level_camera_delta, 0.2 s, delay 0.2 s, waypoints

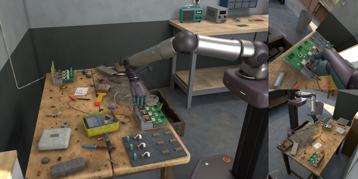R 31 656 1083, 0 100 0, 37 0 -93, 0, tips 6 38 125, 25 53 125, 7 44 68, -10 40 62, -21 40 56. Base. Camera 714, 0 46 89, 100 1 0

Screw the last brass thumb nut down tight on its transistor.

R499501501500501500500t511508497i495492496m500500500r500500501l500500501 B501500500
